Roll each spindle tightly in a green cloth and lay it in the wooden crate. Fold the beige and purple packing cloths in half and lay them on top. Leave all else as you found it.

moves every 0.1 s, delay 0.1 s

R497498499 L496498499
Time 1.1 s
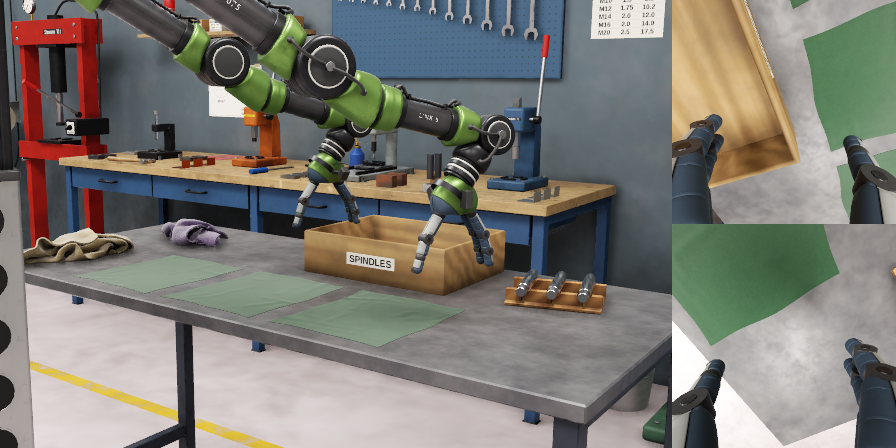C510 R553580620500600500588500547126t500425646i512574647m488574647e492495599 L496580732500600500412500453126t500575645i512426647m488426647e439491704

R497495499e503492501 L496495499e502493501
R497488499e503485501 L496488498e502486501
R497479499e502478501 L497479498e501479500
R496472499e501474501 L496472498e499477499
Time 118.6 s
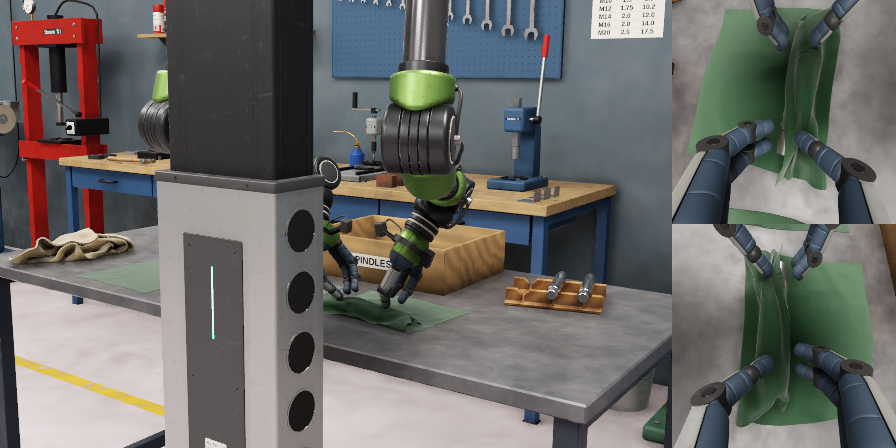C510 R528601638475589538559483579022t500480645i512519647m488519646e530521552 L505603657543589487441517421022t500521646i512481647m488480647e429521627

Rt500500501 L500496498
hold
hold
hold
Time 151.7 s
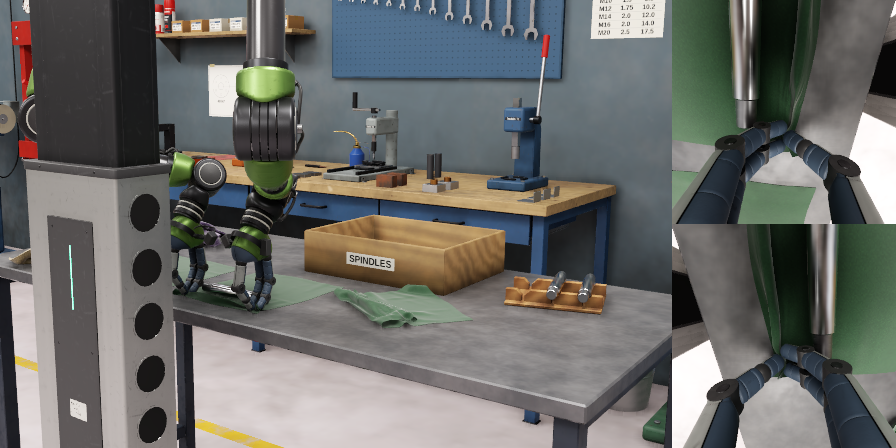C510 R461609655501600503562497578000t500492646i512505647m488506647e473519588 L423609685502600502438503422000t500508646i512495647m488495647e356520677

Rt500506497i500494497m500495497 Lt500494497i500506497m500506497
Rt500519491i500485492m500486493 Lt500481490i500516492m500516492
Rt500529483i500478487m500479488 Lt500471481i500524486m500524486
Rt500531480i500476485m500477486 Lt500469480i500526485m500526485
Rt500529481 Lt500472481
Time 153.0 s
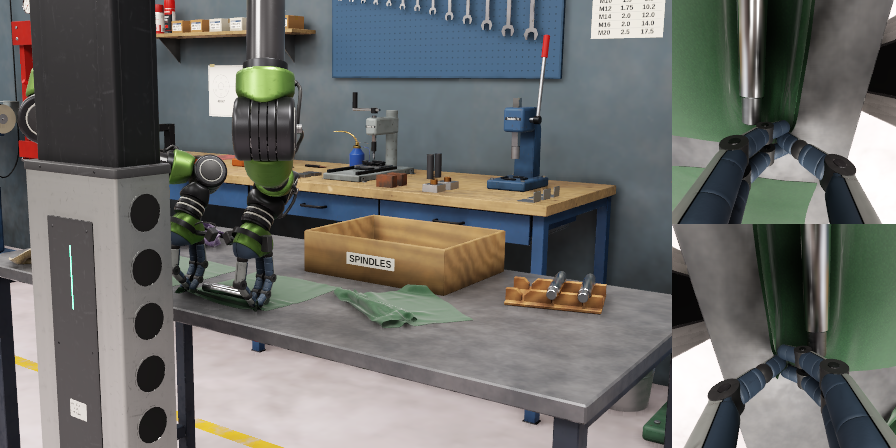C510 R461607655502600503562497578000t500493645i512502646m488502646e472519587 L423607686502600503438503422000t500501643i512497647m488501645e355520677

hold
R500499499 L500499500
R501494500 L500494500
R501488501 L501487501
R504483505 L502483505
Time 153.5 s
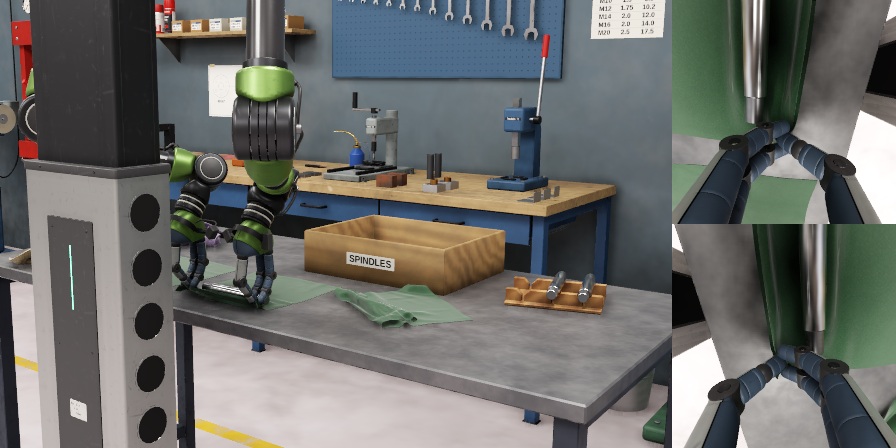C510 R461606655502600503562497578000t500494645i512502646m488502646e472519587 L423606686502600503438503422000t500501643i512497647m488501645e355520677

R507483508 L505483509
R511486511 L507486513
R513490514 L510490516
R513495515 L512495517
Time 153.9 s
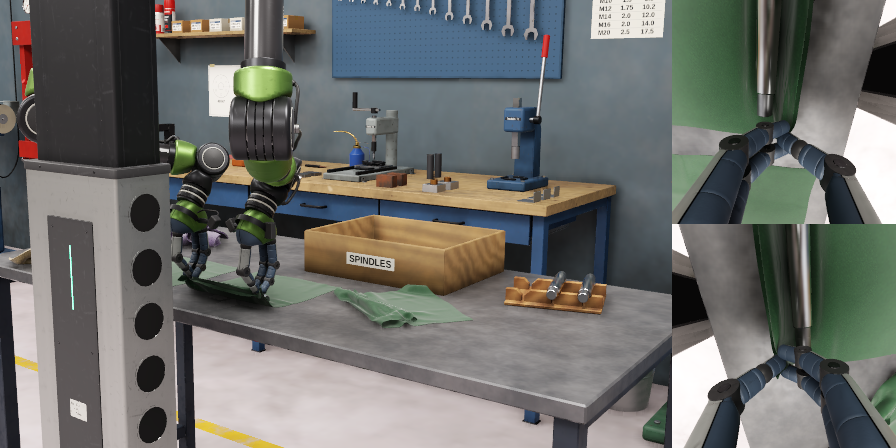C510 R463601657502600503562497578000t500494645i512502646m488502646e471519587 L424601687502600503438503422000t500501643i512497647m488501645e356520676

R513499516 L512500517
R512504515 L511504516
R511507513 L510507514
R509509511 L507509511
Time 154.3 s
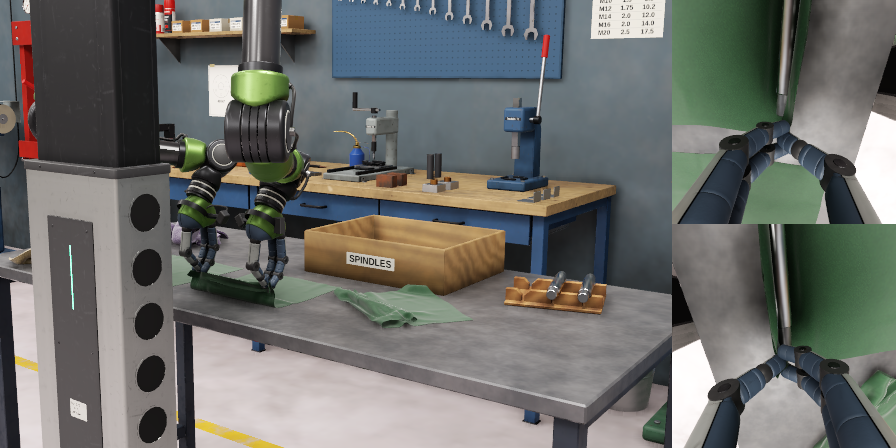C510 R467600662501600503562497578000t500493645i512502646m488502646e470521592 L428599693502600502438503422000t500501643i512497647m488501645e361521676

R507510508 L506510509
R505509506 L504509507
R504508504 L503508505
hold
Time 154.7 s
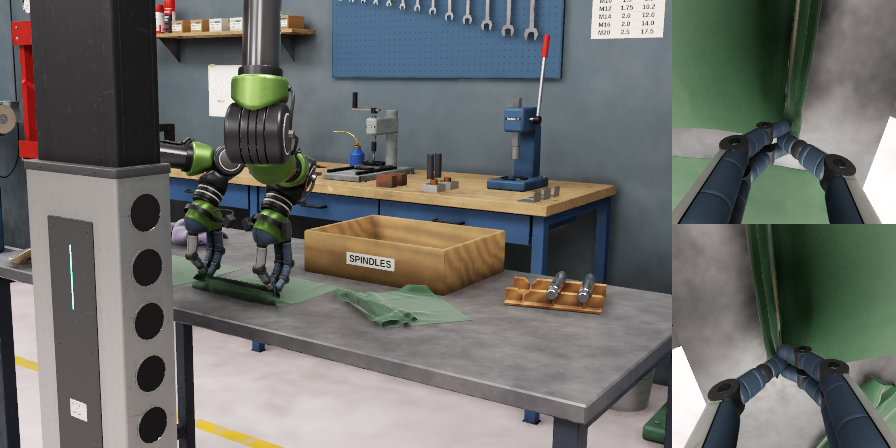C510 R470603666501600503562497578000t500493645i512502646m488502646e469522596 L431603697502600502438503422000t500501643i512497647m488501645e365522676

L500503501
hold
hold
hold
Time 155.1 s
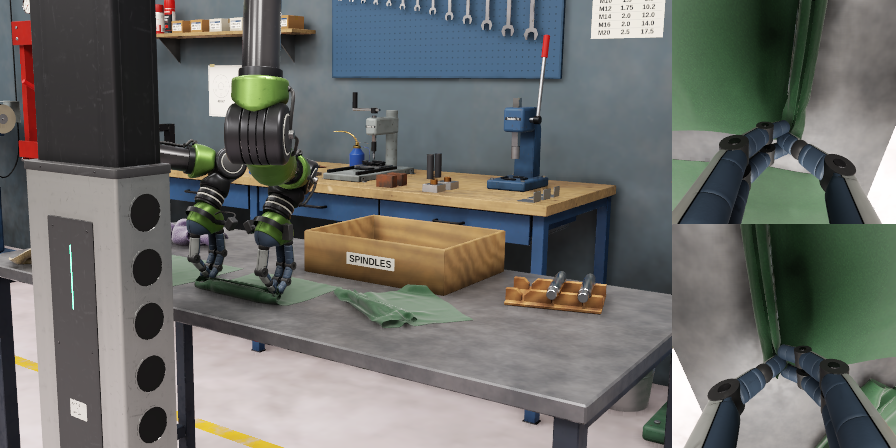C510 R471604667502600503562497578000t500494645i512502646m488502646e469522598 L432604698502600502438503422000t500501643i512497647m488502645e366522677

R501501501t500525484i500480488m500481489 L501501502t500479486i500521487m500517489
R503502503501500499500t500511493i500494495m500494495 L502502504501500499500t500494495i500507494m500503496
R506503506t500494500i500510500m500510500 L505503507502500499500t500511502i500491499m500487501
R507503508502500498500t500487501i500516501m500515501 L506503509502500498500t500518503i500485500m500483501
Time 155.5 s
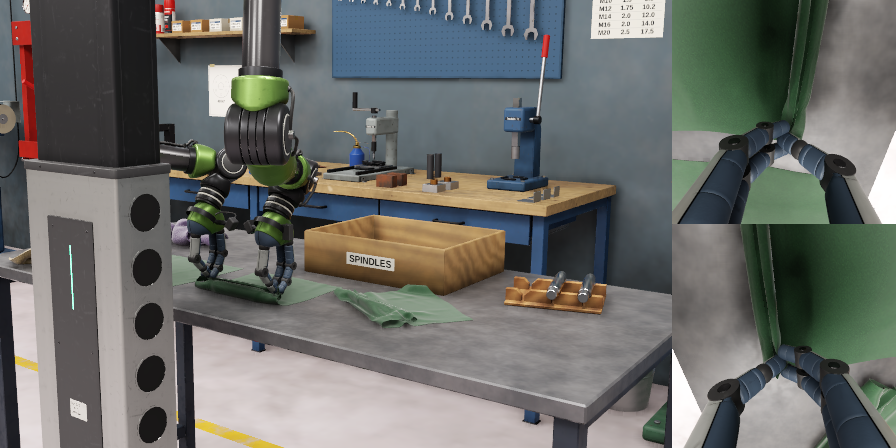C510 R471604668502600503562497578000t500494644i512502646m488503646e469522598 L432604698502600503438503422000t500501642i512497647m488501645e367523677

R508503511502500498500t500485502i500517501m500517501 L508503510502500498500i500485501m500483502
R508503512503500498500i500511501m500511501 L508503511503500498500m500489501
R509503512503500498500t500493501i500504500m500504500 L509503512503500498500
R509503512503500498500t500495501 L509502512503500498500
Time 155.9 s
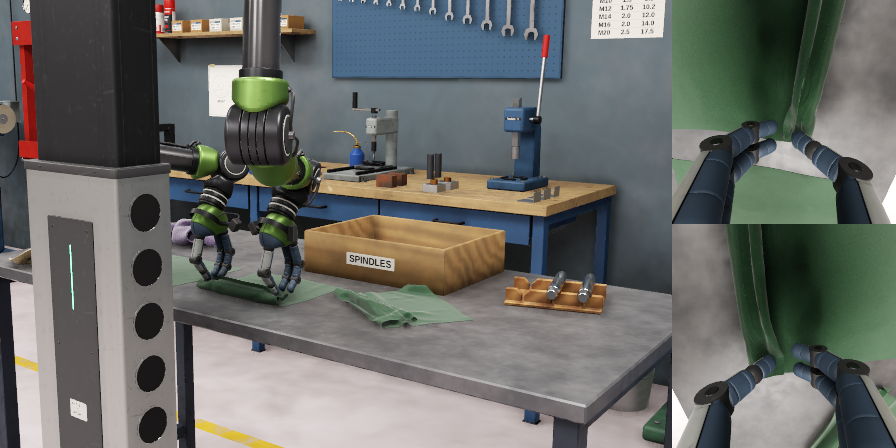C510 R474605671504600505562494578019t500481645i512518646m488518646e469523600 L435605701504600505438506422017t500518645i512483646m488484646e369523677

R509502512503500498500t500500501 L509501513502500498500
R509501512502500498500t500502500 L509501513503500498500
R509499512502500498500 L510499513503500498500
R509497512502500498500 L509497511503500498500
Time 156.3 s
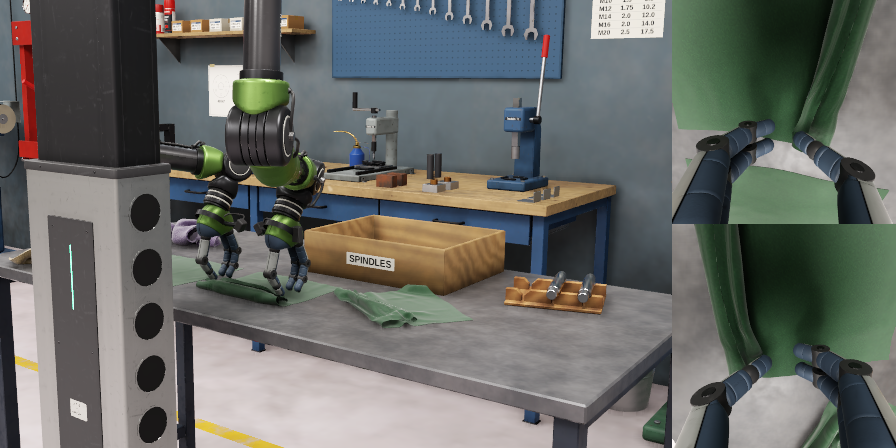C510 R476606674505600508562490578023t500478646i512519646m488519646e469523603 L437606705506600507438510422020t500519645i512482646m488482646e371523678

R509493512502500498500t500501500 L509493511
R508490510502500498500 L508490510
R506490507 L506491507501500499500
hold
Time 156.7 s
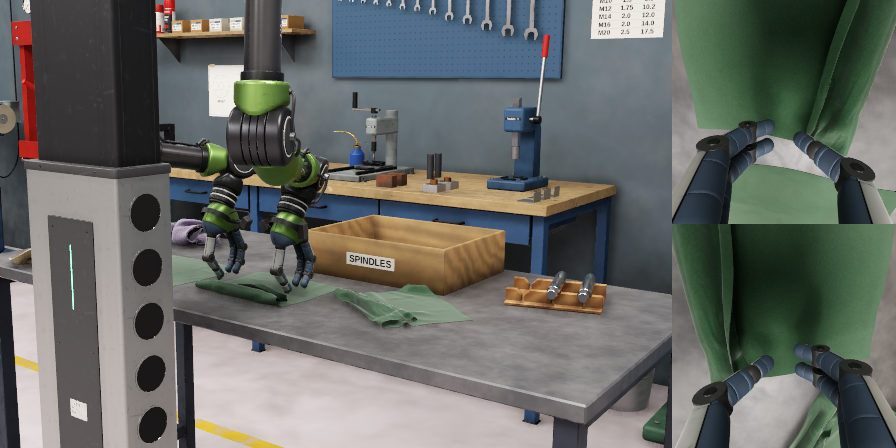C510 R480604679508599510562487578021t500480646i512519646m488519646e470524606 L441604710508599510439513422020t500519645i512482646m488482646e374524679

hold
R499499500 L499499499
hold
hold
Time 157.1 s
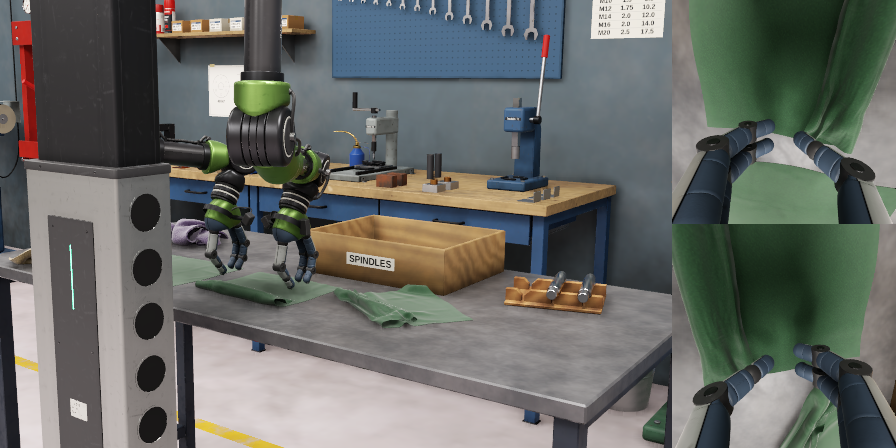C510 R481603680508599511562486577021t500481646i512519646m488519646e469524606 L442603711509599511439514422020t500519645i512482646m488482646e374524679

hold
hold
R499500499 L499500499
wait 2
R502500503t500495500i500504500m500504500 L502500503t500505500i500495500m500495500
R506500508 L506500507
R512500517500499500500i500504500 L512500515500499500500
